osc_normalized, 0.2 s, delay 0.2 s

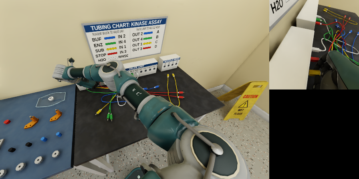R 695 -161 38, 38 -14 -92, -56 -82 -10, 0, tips 10 41 102, 18 60 109, 6 45 63, -10 43 55, -22 42 50. Base. Head -41 46. Camera 108 -53 530, 53 -45 -72, -65 -76 0

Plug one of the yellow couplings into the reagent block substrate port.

[-0.019, 0.009, -0.005, 0.000, 0.000, 0.000, 1.00, -0.029, -0.098, 0.057, -0.025, 0.104, 0.067, 0.000, -0.009, 0.044, 0.001, -0.013, 0.035, 0.000, -0.013, 0.020, 0.000, 0.000, 0.000, 0.000, 0.000]
